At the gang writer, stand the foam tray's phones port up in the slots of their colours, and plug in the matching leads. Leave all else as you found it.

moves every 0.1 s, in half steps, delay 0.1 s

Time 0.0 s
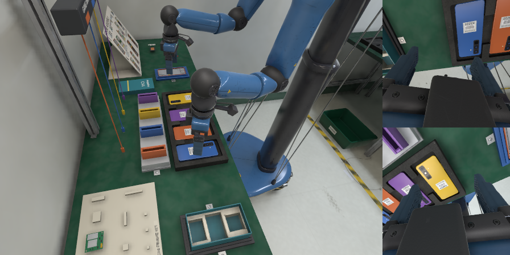C547 R481638476500600500515500599094e556590503 L511638362500600500515500599094e574603405

hold
B501500503
B502500511
B505501523
B507502534
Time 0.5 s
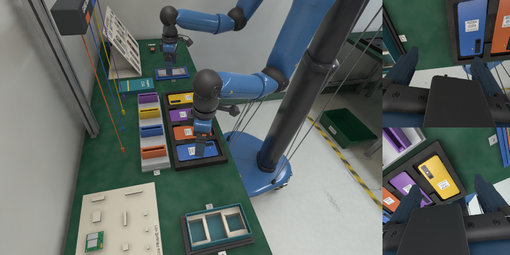C547 R480638473500600500512500599094e555590502 L513638360500600500513500599094e575603404

B509502543
B511502552
B513502561
B514503567
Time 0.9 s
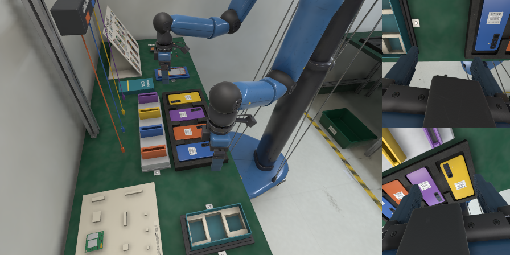C547 R476638456500600500500500600094e546590494 L522638348500600500500500600094e579603400

B514503571
B515503575
B515503577
B516504576
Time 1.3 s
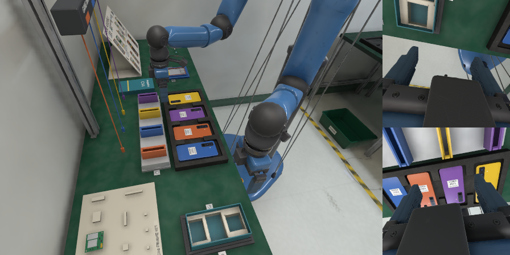C547 R475638422500600500476500597094e535590478 L546638328500600500476500597094e587603393

B515504574
B514503570
B513503565
B512502558
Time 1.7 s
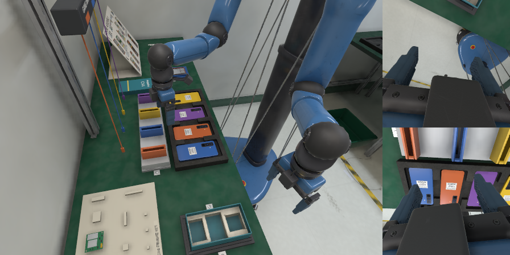C547 R481638391500600500455500589094e527590458 L571638316500600500455500589094e597603388

L501498502 B510502550
B509501541
B507501530
B504501519
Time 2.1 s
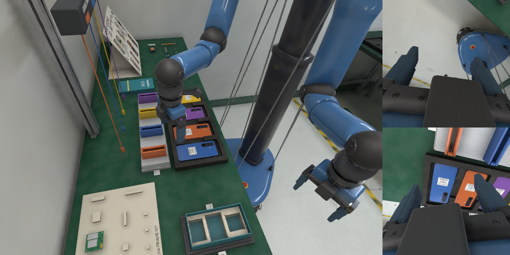C547 R488638372500600500442500582094e524590444 L589638311500600500442500582094e604603386

B501501509
hold
hold
hold
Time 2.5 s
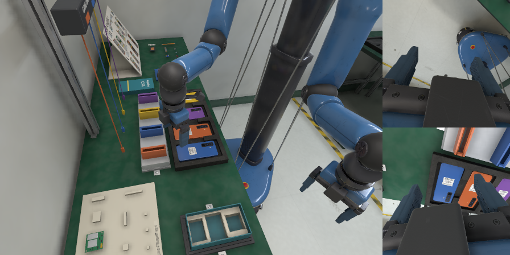C547 R490638369500600500440500580094e523590441 L592638310500600500440500580094e606603385

hold
hold
hold
hold
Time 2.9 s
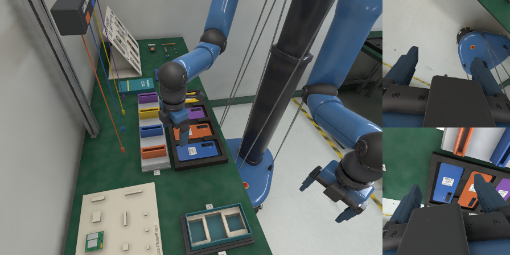C547 R490638369500600500440500580094e523590441 L592638310500600500440500580094e606603385

hold
R508508516503508496496
R515518535504516491500
R525532559505522488500
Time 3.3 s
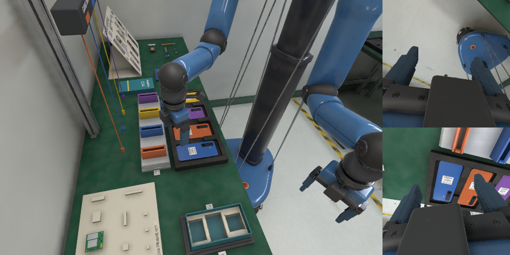C547 R491639371502600501444500583094e524590442 L592638310500600500440500580094e606603385

R536546580506528486500
R542558593506528486500
R544562596506526486500
R541566591506526486500
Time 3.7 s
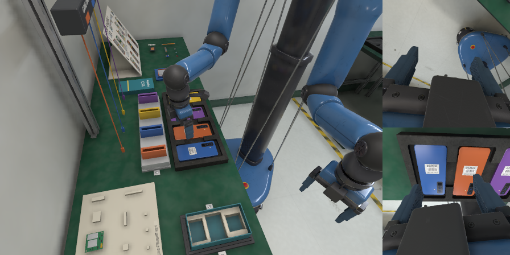C547 R499650389513599504461501592090e528597455 L592638310500600500440500580094e606603385

R538566580506526486500
R527554558505522488500
R518540536504516491500
R508522516504510494500
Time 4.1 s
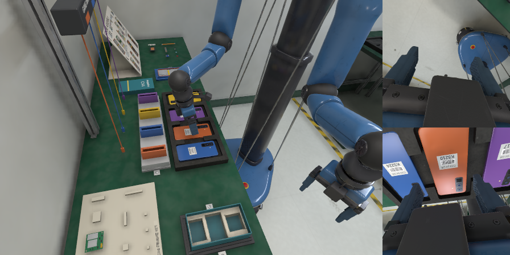C547 R507663405523597505479500598090e534602470 L592638311500600500440500580094e606603385

R503506505
hold
hold
R500512500501500493500
R500524500503500483500
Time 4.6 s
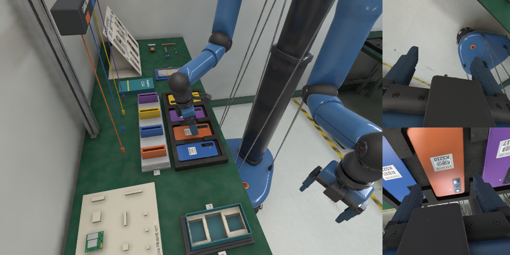C547 R507665406526597505482500598090e535602471 L592638310500600500440500580094e606603385

R497532499503500483500
R497534499502500486500
R500528500502500490500
R500518500
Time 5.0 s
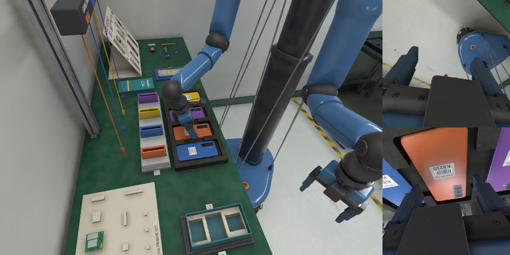C547 R507672406537593507482500598090e530601466 L592638310500600500440500580094e606603385

R500508500
hold
hold
R500500500500500500488
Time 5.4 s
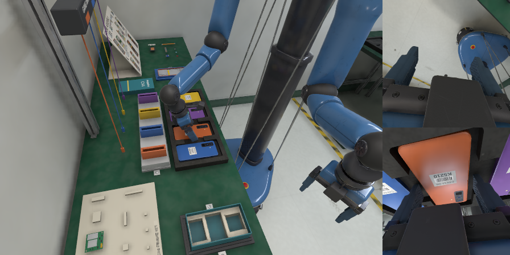C547 R507674406538592507482500598090e529601465 L592638311500600500440500580094e606603385

hold
hold
hold
hold
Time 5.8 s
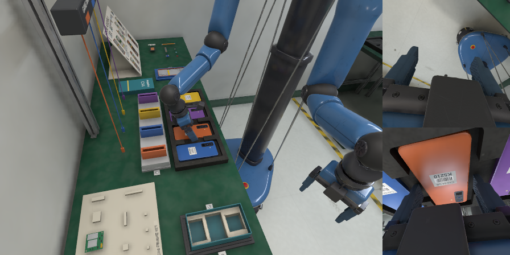C547 R507674406538592507482500598085e529601465 L592638310500600500440500580094e606603385

hold
R500500500500500500482
hold
hold
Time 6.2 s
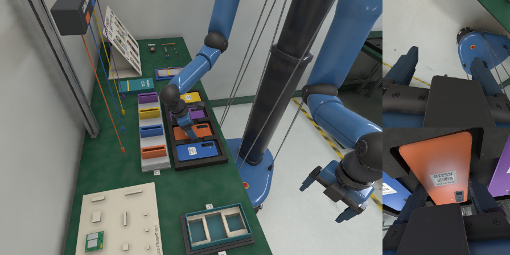C547 R507674406538592507482500598077e529601465 L592638311500600500440500580094e606603385

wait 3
R500492500498498501500
R500482500497498504500
R499470498492492506500
R498462496485486510500
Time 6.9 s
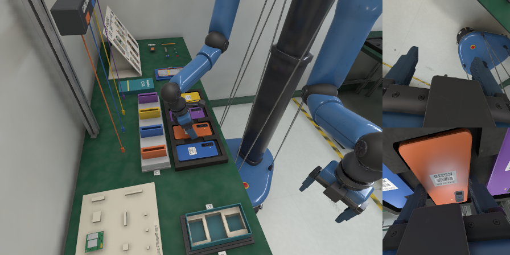C547 R507672406536593506480502598077e530601466 L592638310500600500440500580094e606603385

R495458494476480514500
R491456491471474519500
R487454484468472521500
R484452477466472522500
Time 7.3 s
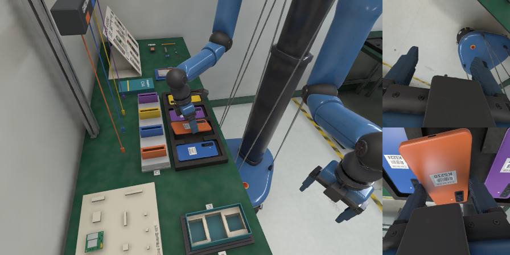C547 R505662404524597493462516591077e535603473 L592638311500600500440500580094e606603385

R479450472467472523500
R476448470467472523500
R472450467466470522500
R469452464466470522500
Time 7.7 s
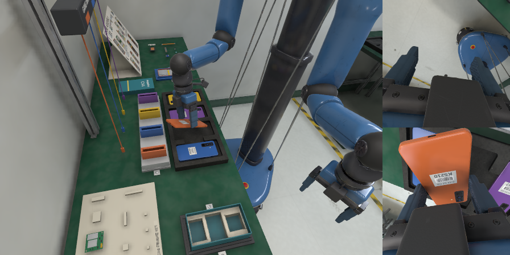C547 R500651398511595472440529574077e539604479 L592638310500600500440500580094e606603385

R468452463466472522500
R467454461466472522500
R464458460467472523500
R461462459467472523500
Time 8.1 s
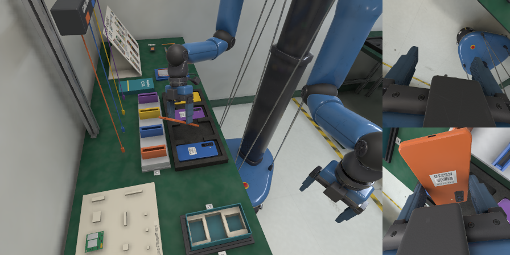C547 R493641389505586450420534550077e540604480 L592638311500600500440500580094e606603385

R460466460464472522500
R458472461464472522500
R457478463466472522500
R459486467467470523500
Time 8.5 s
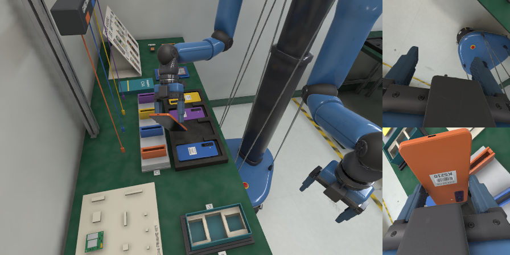C547 R484635380505571430406528522077e537604478 L592638310500600500440500580094e606603385

R460494469467470523500
R461502472466472522500
R461510477466472522500
R464516482471474522500
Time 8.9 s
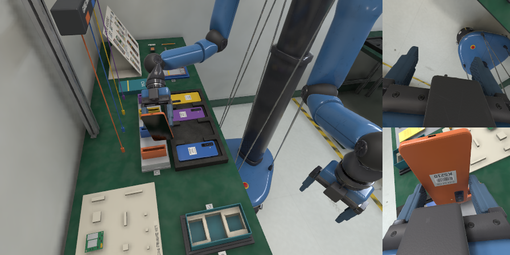C547 R475634373512552415401513494077e531602474 L592638310500600500440500580094e606603385

R472514489477480516500
R482512496483486511500
R490506498490494507500
hold
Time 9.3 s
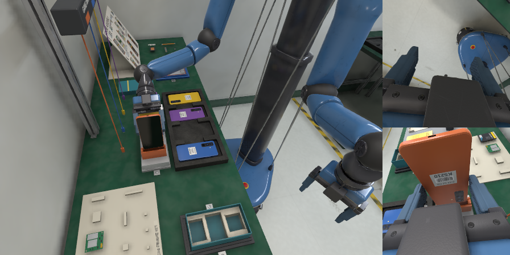C547 R469638371519539410402500479077e522600470 L592638310500600500440500580094e606603385

hold
hold
hold
hold
R501504502
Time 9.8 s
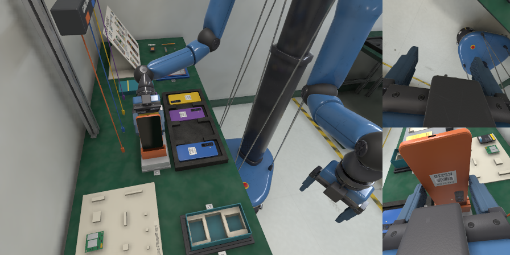C547 R469637371519539410402499480077e522600470 L592638310500600500440500580094e606603385

R501510502
R501514502
R501516502
R500522500
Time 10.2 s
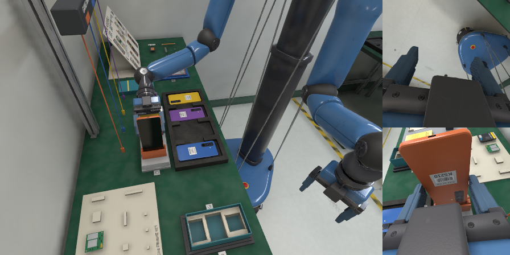C547 R469640371519539410402500480077e522600470 L592638310500600500440500580094e606603385

R500528500
R500534500
R501536502
R501526502
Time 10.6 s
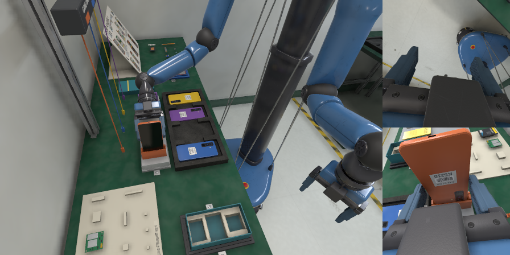C547 R469646371519539410402500480077e520599468 L592638310500600500440500580094e606603385

R498514501
R500506500
hold
hold
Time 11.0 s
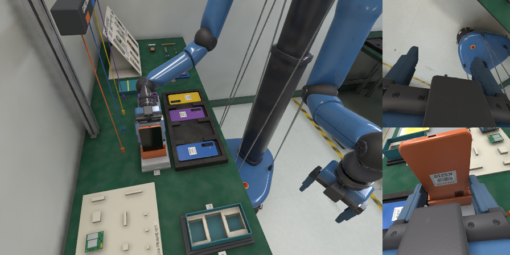C547 R469650371519539410402500480077e519599467 L592638310500600500440500580094e606603385

R501500502500500500518
hold
hold
hold
R500500500
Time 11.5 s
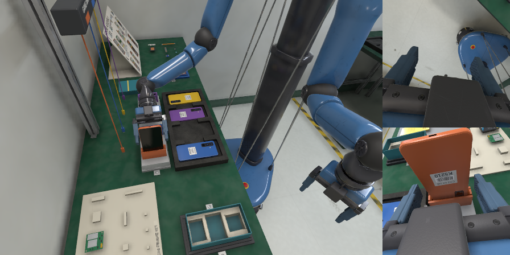C547 R469650371519539410402500480094e519599467 L592638310500600500440500580094e606603385

hold
hold
hold
hold
